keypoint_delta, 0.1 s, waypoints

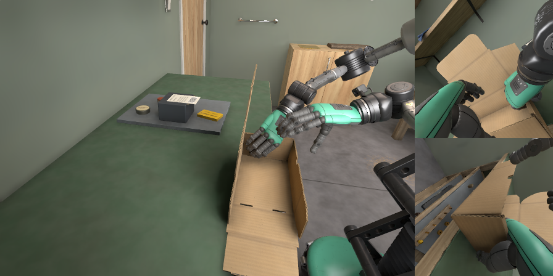R 161 405 608, -56 80 22, -28 7 -96, 4, tips 16 42 123, 21 61 124, 4 62 124, -13 61 122, -28 61 109. L 237 300 508, -49 87 3, 87 49 -5, 94, tips 15 8 124, 21 -101 125, 4 -101 125, -13 -100 122, -27 -98 106. Base. Camera 425, 1 51 86, 100 -2 0

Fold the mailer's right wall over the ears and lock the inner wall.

R501512505491495494495494502t503524488i500490497m500497499r500496498l500501500 L473421467505503499497500500t500505499i500495499m500494500r500493500l499494497 B501500500
